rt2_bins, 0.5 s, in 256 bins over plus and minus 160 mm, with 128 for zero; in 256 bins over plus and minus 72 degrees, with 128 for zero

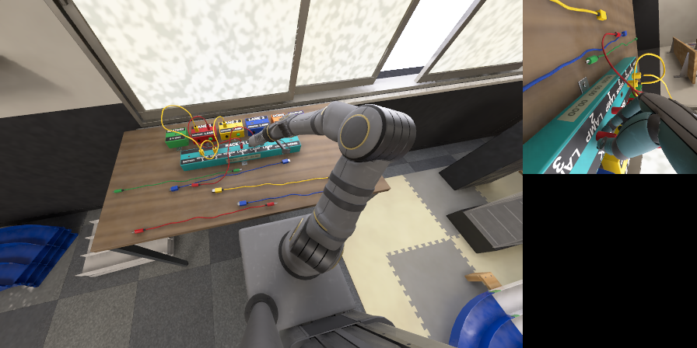R 507 62 58, 54 -2 -84, 0 100 -2, 0, tips 10 32 104, 13 51 106, 6 38 53. Base. Camera 4 144 626, 52 -11 -85, -21 -98 0

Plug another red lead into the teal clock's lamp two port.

0 127 129 132 128 128 128 239 125 106 137 124 150 137 128 128 128 128 128 128
